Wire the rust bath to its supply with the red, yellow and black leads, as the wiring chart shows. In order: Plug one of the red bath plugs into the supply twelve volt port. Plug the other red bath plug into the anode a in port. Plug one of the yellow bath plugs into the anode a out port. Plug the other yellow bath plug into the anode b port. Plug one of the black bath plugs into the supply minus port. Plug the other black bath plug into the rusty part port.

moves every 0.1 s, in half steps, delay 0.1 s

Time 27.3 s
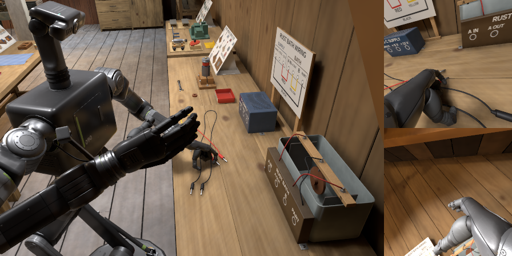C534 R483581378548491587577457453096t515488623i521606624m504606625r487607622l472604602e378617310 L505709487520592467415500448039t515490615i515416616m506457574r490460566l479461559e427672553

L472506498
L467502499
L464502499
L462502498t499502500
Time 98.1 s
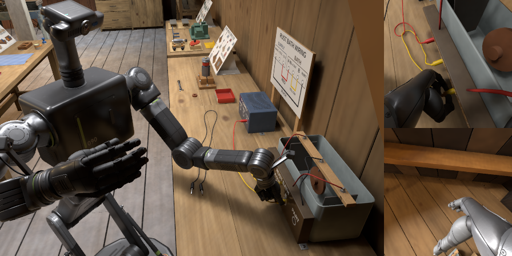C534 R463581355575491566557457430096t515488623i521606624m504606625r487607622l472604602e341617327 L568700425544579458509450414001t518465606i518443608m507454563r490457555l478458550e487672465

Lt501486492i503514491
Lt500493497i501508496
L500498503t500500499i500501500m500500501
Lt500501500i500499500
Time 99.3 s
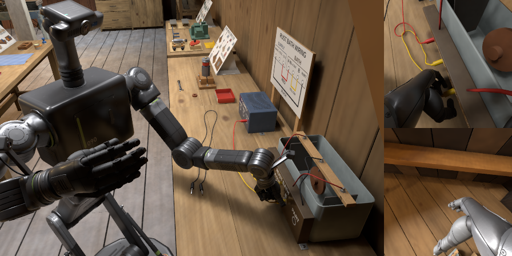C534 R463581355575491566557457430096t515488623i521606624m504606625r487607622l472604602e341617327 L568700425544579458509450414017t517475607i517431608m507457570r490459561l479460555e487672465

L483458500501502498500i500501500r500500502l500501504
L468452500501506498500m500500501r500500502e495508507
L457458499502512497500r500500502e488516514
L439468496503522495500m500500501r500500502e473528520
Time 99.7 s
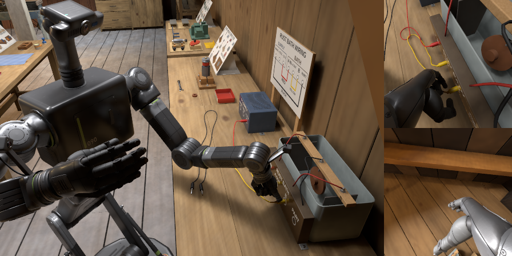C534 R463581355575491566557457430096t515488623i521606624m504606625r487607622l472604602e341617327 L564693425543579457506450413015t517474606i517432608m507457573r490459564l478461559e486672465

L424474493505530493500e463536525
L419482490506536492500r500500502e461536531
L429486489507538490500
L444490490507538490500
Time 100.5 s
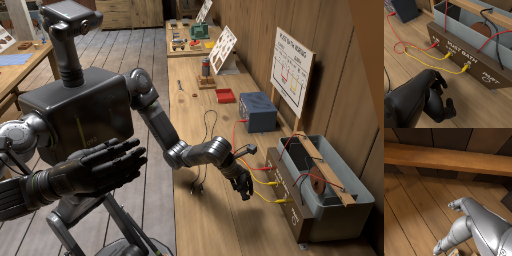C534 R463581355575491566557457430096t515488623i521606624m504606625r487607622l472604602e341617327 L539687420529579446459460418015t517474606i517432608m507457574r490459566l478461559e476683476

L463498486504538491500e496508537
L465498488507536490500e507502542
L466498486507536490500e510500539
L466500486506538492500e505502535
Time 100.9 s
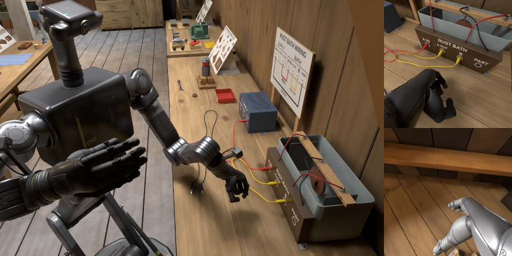C534 R463581355575491566557457430096t515488623i521606624m504606625r487607622l472604602e341617327 L531687417520580443436467431015t517474606i517432608m507457574r490459566l478461559e475684483

L466500486506538492500
L465498488506538492500
L464498485504538491500
L464498485504538491500
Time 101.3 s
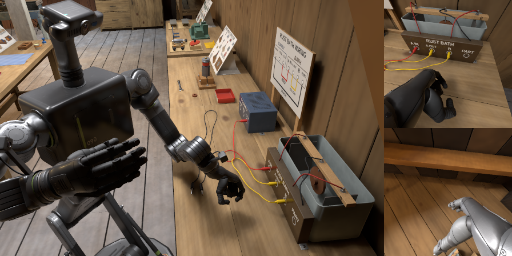C534 R463581355575491566557457430096t515488623i521606624m504606625r487607622l472604602e341617327 L523687414510581443418474449015t517474606i517432608m507457574r490459566l478461559e476685490

L464498485507538490500
L465498488507536490500
L464498485506538492500e512494525
L464498485506538492500e513492524
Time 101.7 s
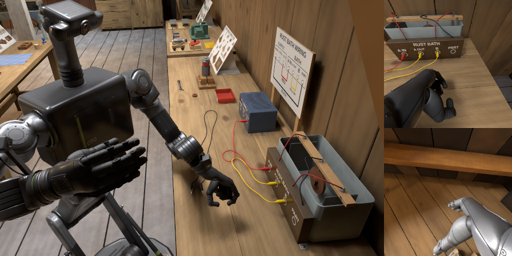C534 R463581355575491566557457430096t515488623i521606624m504606625r487607622l472604602e341617327 L515687410501584445406482471015t517474606i517432608m507457574r490459566l478461559e476685494

L466498486506538492500e515492520
L466498486506538492500e512492518
L464498485504538491500e512492514
L464496485505536489500e512492511
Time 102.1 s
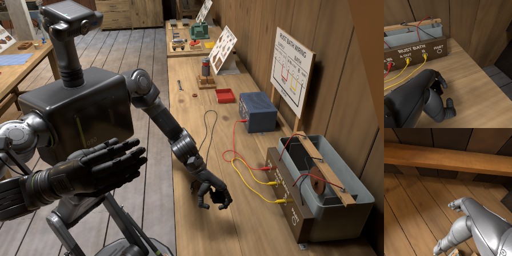C534 R463581355575491566557457430096t515488623i521606624m504606625r487607622l472604602e341617327 L508687407492586450401489497015t517474606i517432608m507457574r490459566l478461559e479683498

L464500485507536490500e513492509
L465498483506538492500
L465498483506538492500
L467500484506536492500
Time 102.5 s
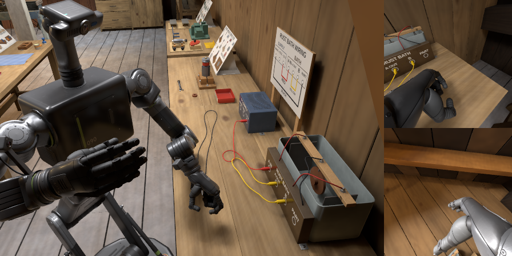C534 R463581355575491566557457430096t515488623i521606624m504606625r487607622l472604602e341617327 L500687404486589456403495522015t517474606i517432608m507457574r490459566l478461559e482681500

L469504485506534492500
L477518484505528493500
L484530484503522495500
L492526490
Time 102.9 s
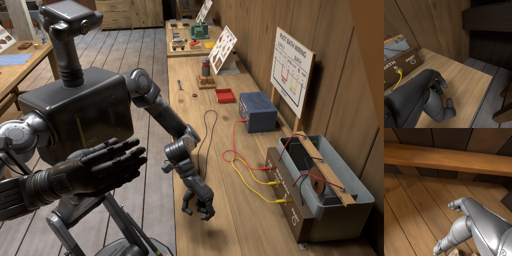C534 R463581355575491566557457430096t515488623i521606624m504606625r487607622l472604602e341617327 L494689400482591464410500543015t517474606i517432608m507457574r490459566l478461559e484680500

hold
hold
hold
B498502504
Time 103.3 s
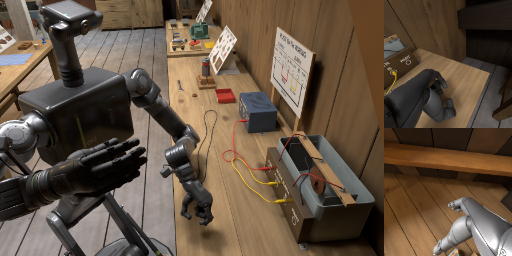C534 R463581355575491566557457430096t515488623i521606624m504606625r487607622l472604602e341617327 L493692399482592465411500546015t517474606i517432608m507457574r490459566l479461559e483680501

B491509516
B481519534
B472528550
B465534562
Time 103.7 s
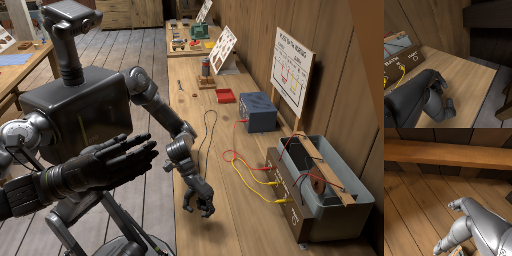C534 R468582363570491570561458433096t515488623i521606624m504606625r487607622l472604602e346617329 L495692411484592464408499540015t517474606i517432608m507457574r490459566l479461559e480680509

B461537568
L497498500498502499500 B461538569
B464535565
L499498494 B470529553
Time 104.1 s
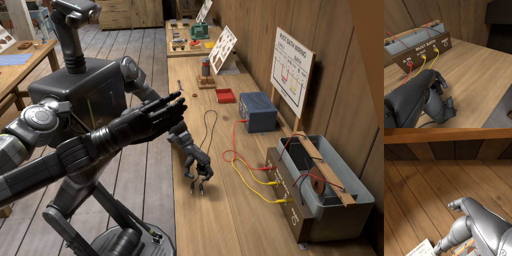C534 R477580402556491583573457447096t515488623i521606624m504606625r487607622l472604602e364617341 L495692452491592461403500522015t517474606i517432608m507457574r490459566l479461559e462680543

B478521538
B488511521
hold
hold
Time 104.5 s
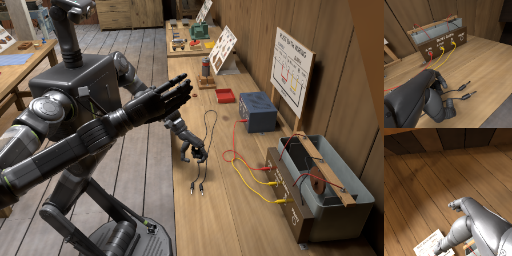C534 R478580420547491588577457454096t515488623i521606624m504606625r487607622l472604602e374617350 L491691472495591460401501513015t517474606i517432608m507457574r490459566l479461559e448680562

hold
hold
hold
hold
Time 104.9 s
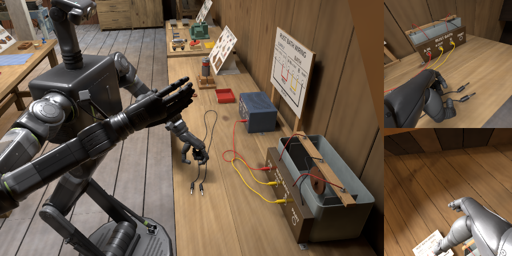C534 R479581417548491587577457453096t515488623i521606624m504606625r487607622l472604602e374617349 L492692469495592460401500513015t517474606i517432608m507457574r490459566l479461559e448680562

hold
hold
hold
hold
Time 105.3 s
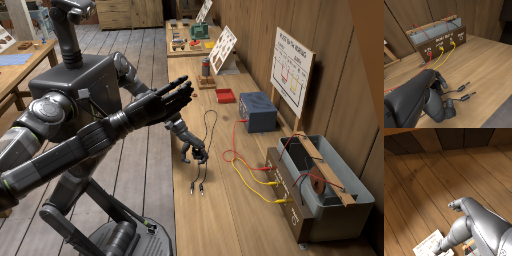C534 R479581418548491587577457453096t515488623i521606624m504606625r487607622l472604602e374617349 L492692470495592460401500513015t517474606i517432608m507457574r490459566l479461559e448680562

L495522489500498500500
L490546473500494500500
L485562462500492500500
L485560462500492500500
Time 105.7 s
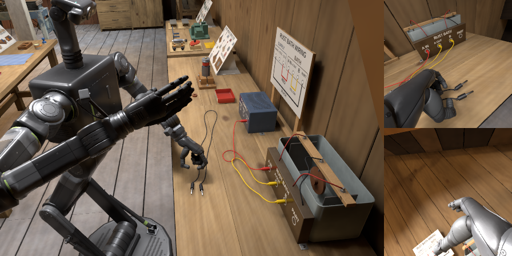C534 R479581418548491587577457453096t515488623i521606624m504606625r487607622l472604602e374617349 L491698466496592460401500511015t517474606i517432608m507457574r490459566l479461559e446682560

L489550470500494500500
L492536480500496500500
L493528485
L492524490
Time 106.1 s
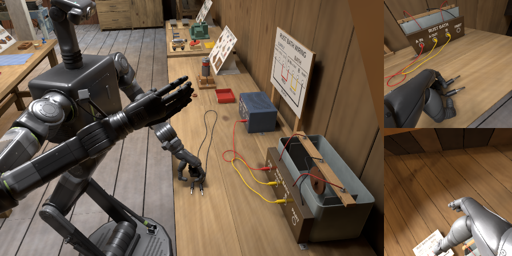C534 R479581417548491587577457453096t515488623i521606624m504606625r487607622l472604602e374617349 L488707460497592460400500507015t517474606i517432608m507457574r490459566l479461559e441686554

L492520494
L491514499e496502502
L490514503e497500505
L492516504i500499500
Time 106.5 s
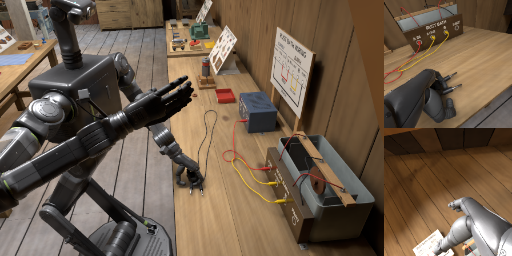C534 R479581418548491587577457453096t515488623i521606624m504606625r487607622l472604602e374617349 L486711459498592460400500507015t517474606i517432608m507457574r490459566l479461559e439687553

L496510502
hold
Lt500501501
hold
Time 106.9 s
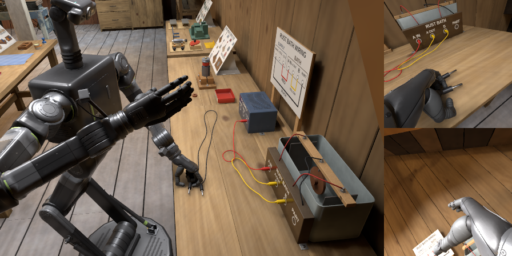C534 R479581418548491587577457453096t515488623i521606624m504606625r487607622l472604602e374617349 L486712459498592460400500507015t517474606i517431607m507457574r490459566l479461559e438687554

hold
L502504501t500496501i500505500
L504504501
L509504501
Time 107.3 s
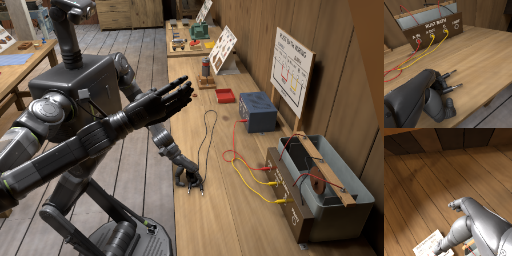C534 R479581418548491587577457453096t515488623i521606624m504606625r487607622l472604602e374617349 L486712459497592460400500507013t517473606i517434608m507457574r490459566l479461559e438687554

L510504502i500505500
L510504502t500498500i501505500
Lt500498500i501505500
L506502502t500497500i501505500
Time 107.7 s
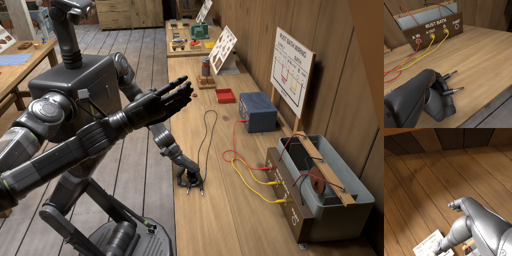C534 R479581418548491587577457453096t515488623i521606624m504606625r487607622l472604602e374617349 L487712459497592460400500507007t518470606i518439608m507457574r490459566l479461559e439686554

L506502502t499496500i500504500
Li500505500
Lt499497499i500503499r500500499
Lt501490495i502509494m500500497r500500497l500500498
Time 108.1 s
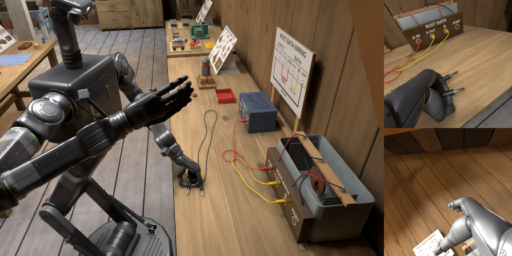C534 R479581418548491587577457453096t515488623i521606624m504606625r487607622l472604602e374617349 L488712459497592460400500507003t518468606i518443608m507457574r490459566l479461559e439686554

Lt502484491i504515490l501500497
Lt502483490i504516489m500500497r500500497
Lt502482490i504517489m500500497r500500497l501499498
Lm500500497r500500497l501499498
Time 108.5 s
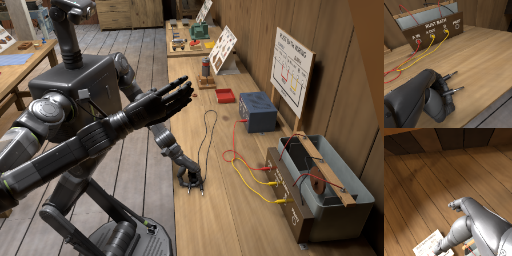C534 R479581418548491587577457453096t515488623i521606624m504606625r487607622l472604602e374617349 L488713459497592460400500507001t519466605i519444607m507457571r490459563l479461556e439686554

L500496503t501482490m500500497r500500497l500500498
L501474508500494500500i504517490m500500497r500500497l500500498
L506448516499490502500t501484491i503515491m500500497l500500498
L507430525499486502500t500489494i502512494m500500497r500499497l500499498
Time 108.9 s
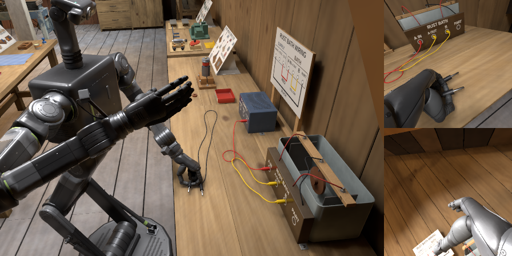C534 R479581418548491587577457453096t515488623i521606624m504606625r487607622l472604602e374617349 L488710460498592460400500505001t518466606i519444607m507457567r490460559l479460554e439686553

L512432538499480502500t500493496i501508496m500500497l500499498e514494500
L515452559498474503500t501491495i500509495r500499498
L520472583498468503500t502489494i499511494m500499498r500499498l500499499
L523490599499466504500t502487493i502513492l500499499
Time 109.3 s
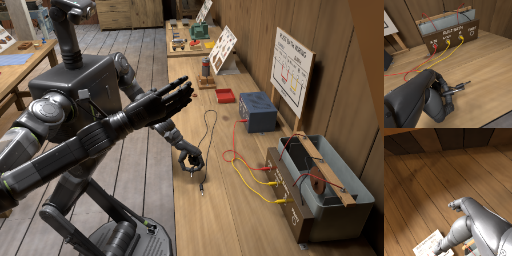C534 R479581417548491587577457453096t515488623i521606624m504606625r487607622l472604602e374617349 L491698469503591459401498489001t518466606i519443608m507457564r490459557l478459552e441686554

L526496606498464503500t502485492i502515491m500498499r499499499e477494554
L525500610498464503500t502487493i499513492r499499499e476490559
L525500608498464503500t502489494i499511494e474488555
L526500606499464504500t502491495i501509495e474488550
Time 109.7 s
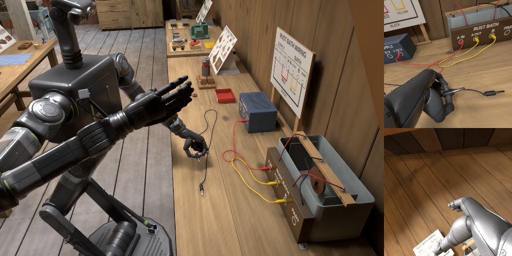C534 R479581418548491587577457453096t515488623i521606624m504606625r487607622l472604602e374617349 L496697490511591459406496465002t518466606i519444607m507455562r490457556l478458551e436685565

L527498607499464504500r500499500e477486547
L526500609498464503500t501492496i502508496e475486546
L525500608498462503500e476484544
L525500608498462503500
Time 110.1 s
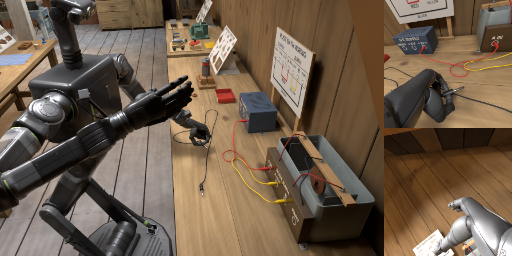C534 R479581418548491587577457453096t515488623i521606624m504606625r487607622l472604602e374617349 L501697512519590461418492443002t519466606i519443608m507454562r490457556l478458551e430682575

L526498606499464504500t501491495i501510494
L527500607499464504500t501492496i501509495
L527500607499464502500e487484530
L527500607498464503500e488484528
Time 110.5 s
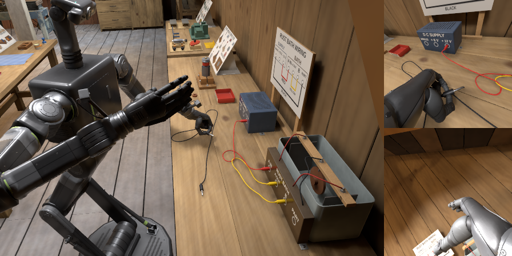C534 R479581418548491587577457453096t515488623i521606624m504606625r487607622l472604602e374617349 L507697534526590466436489424002t519466606i519443608m507454562r490457556l478458551e426679583

L526498606498464503500t500492496e492486521
L526498606499462504500e496488517
L526500606499462504500e500488514
L527500607499464504500t501491495i501510494e505488513
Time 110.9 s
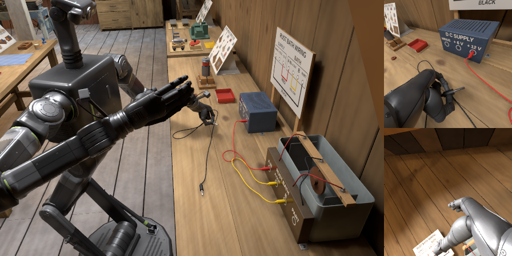C534 R479581418548491587577457453096t515488623i521606624m504606625r487607622l472604602e374617349 L512697556532591472458487410002t518466606i520443608m507454562r490457556l478458551e424676588

L529500606498464503500t501492496i501509495e509490511
L527498604499464502500i500509495e513490509
L528498603500464503500t501491495i500510494e520490507
L529500601499464504500t501492496i501509495e527488504
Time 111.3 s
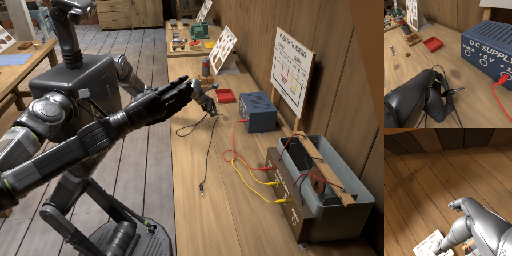C534 R479581418548491587577457453096t515488623i521606624m504606625r487607622l472604602e374617349 L518697577536591479482484403002t519466606i519443608m507454562r490457556l478458551e425674590

L536502591498464503500t501491496e538490498
L549506566499468502500t500489494i502511493e551492487
L558512539500474503500t501487493i501513492
L560514515500480503500t501485492i502515491
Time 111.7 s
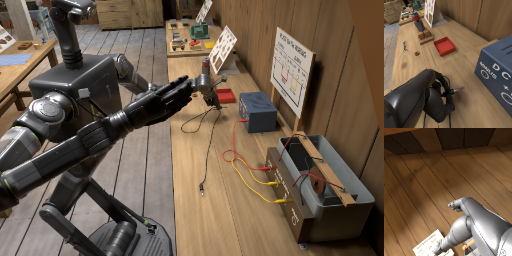C534 R479581418548491587577457453096t515488623i521606624m504606625r487607622l472604602e374617349 L526698594538591486505483402002t519466606i519443608m507454562r490457556l478458551e433671590

L551512504499484502500t502484491i504516490
L529506501t502482489i504517488
L510500500
Lt501486493i503513492
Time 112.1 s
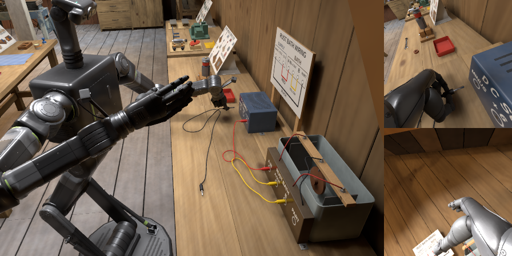C534 R479581418548491587577457453096t515488623i521606624m504606625r487607622l472604602e374617349 L535701596538592489515482403002t519466606i519444608m507454562r490457556l478458551e444670584

L500498500501500498500t501491496i502509495m500500499r500500499
Lt500492496i501508496
hold
L506500499i502509495m500500501
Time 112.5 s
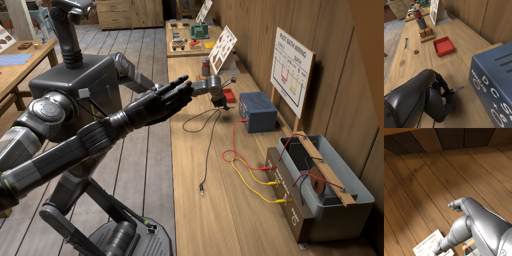C534 R479581418548491587577457453096t515488623i521606624m504606625r487607622l472604602e374617349 L535700596538592489514483403002t519466606i518443608m507454562r490457555l478458551e444670584

L517500500500504500500
L527498500501506498500
L532498500501506498500
L527498500
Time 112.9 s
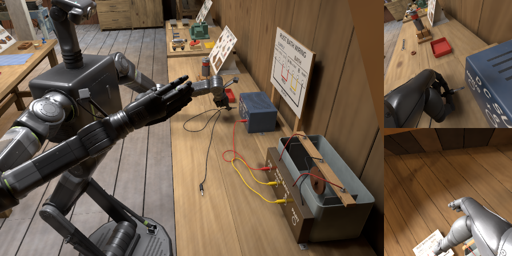C534 R479581418548491587577457453096t515488623i521606624m504606625r487607622l472604602e374617349 L539701596539592489512483402002t519466606i519443608m507454563r490457555l478458551e446670583

L522498501
L518498503
L518498503
L513498502
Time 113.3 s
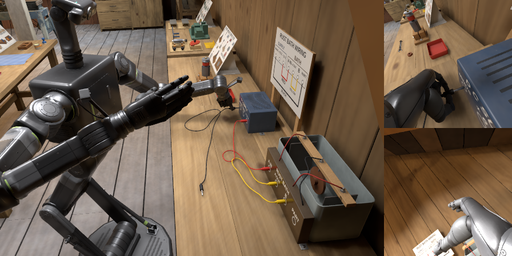C534 R479581418548491587577457453096t515488623i521606624m504606625r487607622l472604602e374617349 L543701596538592488511483402002t519466606i519443608m507454563r490457555l478458551e450668582

hold
hold
hold
hold
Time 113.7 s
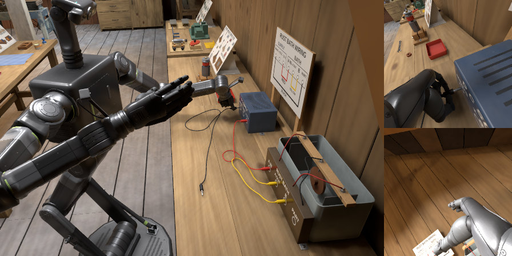C534 R479581418548491587577457453096t515488623i521606624m504606625r487607622l472604602e374617349 L545701596538592488511483402002t519466606i519443608m507454563r490457555l478458551e451668581

hold
hold
L500498497
hold
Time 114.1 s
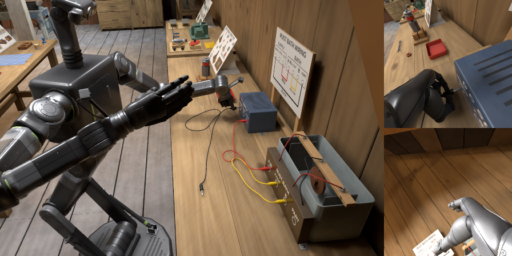C534 R479581418548491587577457453096t515488623i521606624m504606625r487607622l472604602e374617349 L545701596539592488511483402002t519466606i519443608m507454563r490457555l478458551e451668581

hold
hold
L504498498
L508498499500498500500
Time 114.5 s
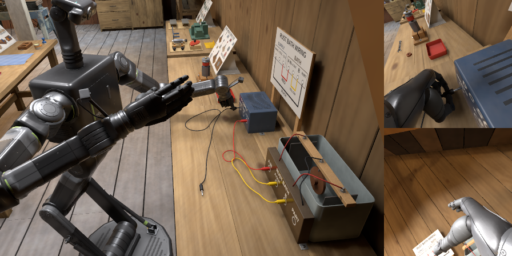C534 R479581418548491587577457453096t515488623i521606624m504606625r487607622l472604602e374617349 L545701596539592488511483402002t519466606i519443608m507454563r490457555l478458551e451668581

L511498498
L512498496500496500500t501491495i502511493r500500501
L514498498t501489494i502513492
L516498499t501487493i502514491
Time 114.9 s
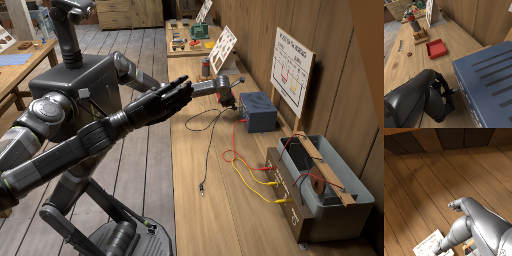C534 R479581418548491587577457453096t515488623i521606624m504606625r487607622l472604602e374617349 L546700596539592489513483402002t519466606i520443608m507454563r490457556l478458551e453667580

L516500499t501485492i502516489
L516498499t501483491i502517488
L516498499i504518488
L518498498
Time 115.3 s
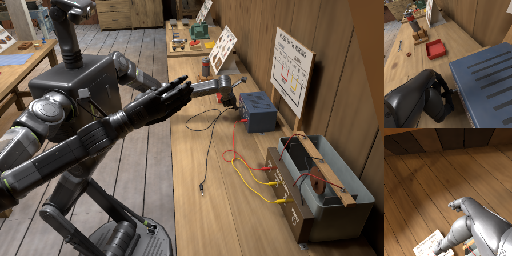C534 R479581418548491587577457453096t515488623i521606624m504606625r487607622l472604602e374617349 L548700596539592489514483402002t517465606i519443607m507454563r490457556l478458551e455667579

L520498499
L523500499
L524500500
L523498499
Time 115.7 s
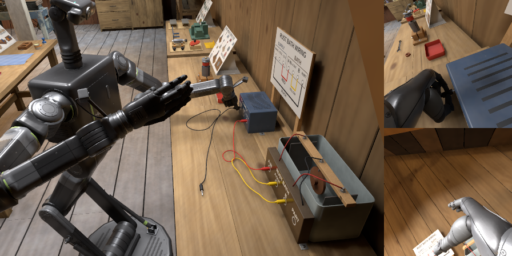C534 R479581418548491587577457453096t515488623i521606624m504606625r487607622l472604602e374617349 L550700596539592490514483402001t517465605i519443607m507454563r490457556l478458551e457666578

hold
hold
hold
Lt504483490
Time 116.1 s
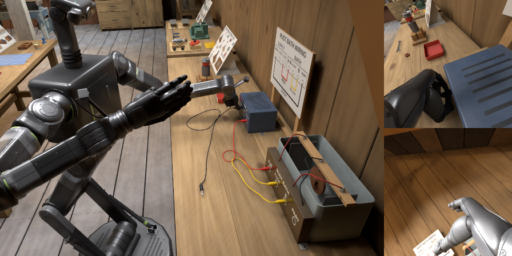C534 R478580418548491587577457453096t515488623i521606624m504606625r487607622l472604602e374617349 L551700596539592490514483402001t517465605i519443607m507454563r490457556l478458551e458665577

hold
L508500499500502497500
L501500498501504496500
L498500499501506496500
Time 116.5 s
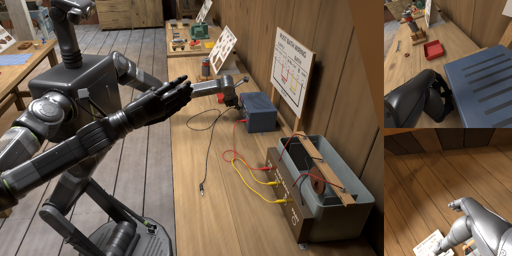C534 R479581418548491587577457453096t515488623i521606624m504606625r487607622l472604602e374617349 L551700596540591489513483402001t517465605i519443607m507454563r490457556l478458551e458665577

L496500499501504496500
L496500499501504496500
Le490500510
hold
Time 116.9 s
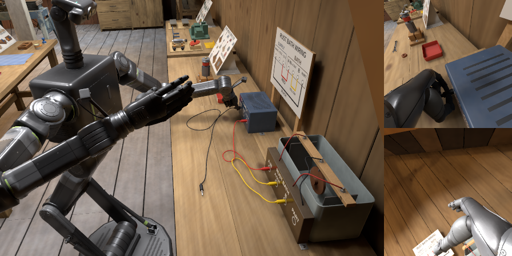C534 R479581418548491587577457453096t515488623i521606624m504606625r487607622l472604602e374617349 L551700596542590489509483402002t519466606i519443607m507454563r490457556l478458551e455667579

hold
Lt501488494i502513492
L500498500t500496498i501505498
Lt500501500i499500500
